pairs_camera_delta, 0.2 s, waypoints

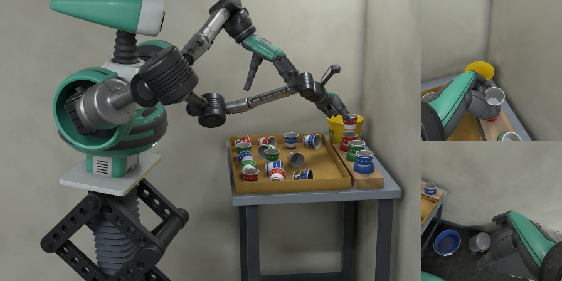R 148 -133 1521, 4 95 32, 96 5 -28, 96, tips 15 -12 123, 21 106 124, 4 106 125, -13 107 122, -28 104 102. L 466 -78 2068, 68 72 10, -17 30 -94, 25, tips 15 -19 124, 15 -74 126, 6 -44 70, -10 -41 62, -22 -40 56. Base. Camera 748, -4 -95 -32

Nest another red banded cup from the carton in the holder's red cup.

L: position x=+0 y=+0 z=+0 rotation rx=+0.1 ry=-0.1 rz=+0.0 grip=-4 thumb thumb_x=+0 thumb_y=-2 thumb_z=+0 index index_x=+1 index_y=+3 index_z=+0 middle middle_x=+0 middle_y=+0 middle_z=+1 ring ring_x=+0 ring_y=+0 ring_z=+1 little little_x=+0 little_y=+0 little_z=+0 | base forward=+0 left=+0 turn_left=+0.0
